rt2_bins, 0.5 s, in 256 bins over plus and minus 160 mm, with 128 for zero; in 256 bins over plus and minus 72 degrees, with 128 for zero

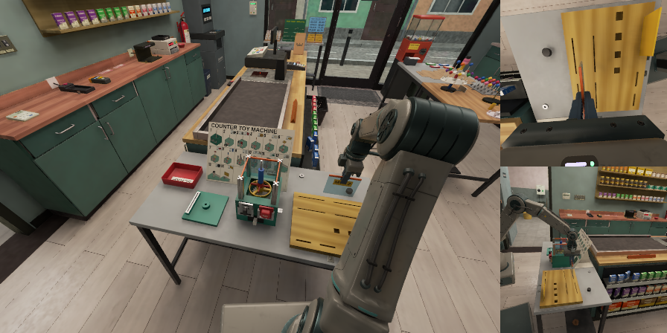R 554 -233 173, 2 -1 -100, -97 24 -2, 3. Base. Head -1 41. Camera 8 148 734, 75 -2 -66, -3 -100 0

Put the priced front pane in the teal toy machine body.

0 116 202 190 129 129 128 254 128 128 128 128 128
